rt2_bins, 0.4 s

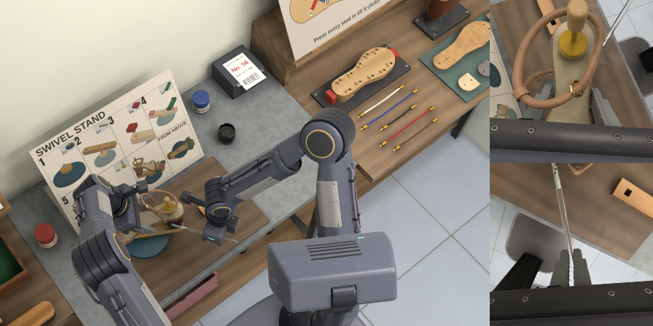R 375 -102 944, -1 0 -100, 53 -85 -1, 5. L 528 10 927, -23 -45 -86, -90 44 0, 52. Base. Camera -161 325 2590, 35 -32 -88, -62 -78 4

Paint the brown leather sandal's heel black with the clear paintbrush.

0 124 120 127 128 128 129 255 128 128 128 128 128 128 178 128 128 128
